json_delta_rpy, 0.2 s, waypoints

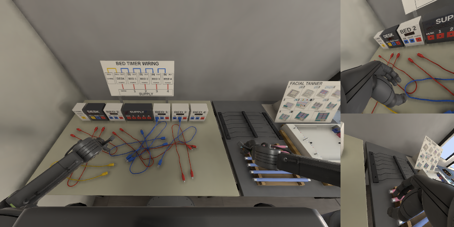R 359 -379 133, 10 9 -99, 71 -71 0, 27, tips 13 19 104, 17 59 105, 3 59 105, -11 59 102, -23 62 91. L 375 338 121, 5 -15 -99, -67 -73 8, 26, tips 12 -20 104, 18 -59 105, 3 -59 105, -10 -60 102, -23 -61 92. Base. Head 0 50. Camera 129 1 705, 64 0 -77, 0 -100 0

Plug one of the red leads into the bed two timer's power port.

{"right": {"position": {"x": 0.0, "y": -0.5, "z": -0.1}, "rotation": {"roll": 0.1, "pitch": -0.1, "yaw": 0.0}, "grip": 0.35, "thumb": {"thumb_x": 0.0, "thumb_y": 0.1, "thumb_z": 0.0}, "index": {"index_x": -0.1, "index_y": 0.8, "index_z": 0.2}, "middle": {"middle_x": 0.0, "middle_y": 0.1, "middle_z": -0.3}, "ring": {"ring_x": 0.0, "ring_y": -0.3, "ring_z": -0.3}, "little": {"little_x": 0.0, "little_y": -0.8, "little_z": 0.4}}, "left": {"position": {"x": 40.3, "y": -2.8, "z": 0.6}, "rotation": {"roll": -2.6, "pitch": 2.4, "yaw": 5.7}, "grip": 0.34, "thumb": {"thumb_x": 0.1, "thumb_y": 0.5, "thumb_z": -0.1}, "index": {"index_x": 0.0, "index_y": -0.2, "index_z": 0.0}, "middle": {"middle_x": 0.0, "middle_y": 0.3, "middle_z": -0.2}, "ring": {"ring_x": 0.0, "ring_y": -0.1, "ring_z": 0.0}, "little": {"little_x": -0.1, "little_y": -0.3, "little_z": 0.1}}, "base": {"forward": 0.0, "left": 0.3, "turn_left": 0.0}, "head": {"pan": -0.1, "tilt": 0.0}}
